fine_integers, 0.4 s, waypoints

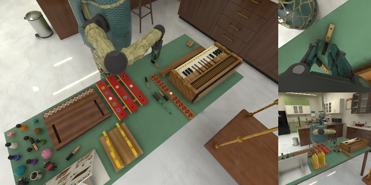R 483 33 37, -1 0 -100, 89 45 -1, 32. Base. Camera 904 -714 890, -31 38 -87, 79 62 -1
48260,3338,3702,-16454,-26694,105,3170,0,0,0

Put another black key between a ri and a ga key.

48252,3312,3478,-16465,-26697,77,670,-15,0,-2
